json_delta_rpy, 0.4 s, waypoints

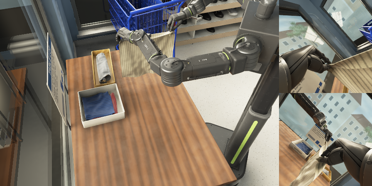R 490 -68 1163, 34 37 -87, 59 64 50, 0, tips 13 31 105, 17 41 105, 2 39 106, -11 38 102, -23 40 92. L 714 120 1164, 53 -20 -82, -77 29 -57, 0, tips 11 -32 105, 20 -40 105, 2 -40 106, -11 -38 102, -24 -40 92. Base. Camera 127 1059 1906, 31 -60 -74, -90 -43 -3

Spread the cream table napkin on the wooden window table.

{"right": {"position": {"x": 2.5, "y": 2.3, "z": -0.5}, "rotation": {"roll": 0.0, "pitch": 0.0, "yaw": 0.2}, "thumb": {"thumb_x": 2.0, "thumb_y": 22.4, "thumb_z": -9.2}, "index": {"index_x": -1.5, "index_y": -14.0, "index_z": -6.6}, "middle": {"middle_x": 1.9, "middle_y": -7.3, "middle_z": -3.9}, "little": {"little_x": 0.1, "little_y": 0.0, "little_z": 0.0}}, "left": {"position": {"x": 4.6, "y": 4.8, "z": -0.8}, "rotation": {"roll": 0.0, "pitch": -0.1, "yaw": 1.0}, "thumb": {"thumb_x": 3.5, "thumb_y": -19.5, "thumb_z": -7.9}, "index": {"index_x": -3.1, "index_y": 9.0, "index_z": -4.3}, "middle": {"middle_x": 2.4, "middle_y": 7.9, "middle_z": -3.8}, "ring": {"ring_x": 0.0, "ring_y": 0.3, "ring_z": 0.0}, "little": {"little_x": 0.1, "little_y": 0.0, "little_z": 0.0}}, "base": {"forward": -0.1, "left": 0.0, "turn_left": 0.0}}
